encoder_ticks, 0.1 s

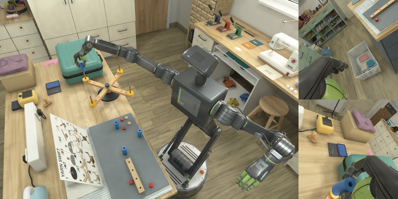R joints 115 79 -86 48 62 -80 19, 396 -768 258, -1 1 -100, 59 -81 -2, 22, tips 15 28 124, 24 65 125, 6 64 126, -10 43 56, -22 42 51. L joints 126 129 -81 127 101 -97 -9, 200 473 206, 0 1 -100, -98 17 0, 96, tips 15 12 123, 21 -106 124, 4 -106 125, -13 -107 122, -28 -104 102. Torso joints 455. Base. Camera 814 460 1150, -46 -52 -72, -75 66 0
3358,2946,1068,2597,2752,1138,2259,22,15,28,124,24,65,125,6,64,126,-10,43,56,-22,42,51,3484,3516,1127,3494,3200,944,1945,96,15,12,123,21,-106,124,4,-106,125,-13,-107,122,-28,-104,102,455,0,0,2048

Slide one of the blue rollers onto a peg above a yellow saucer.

3364,2878,1078,2415,2706,1177,2226,7,16,39,121,23,60,124,6,58,123,-10,43,55,-21,41,51,3484,3516,1127,3494,3201,944,1945,96,15,12,123,21,-106,124,4,-106,125,-13,-107,122,-28,-104,102,455,0,0,2048
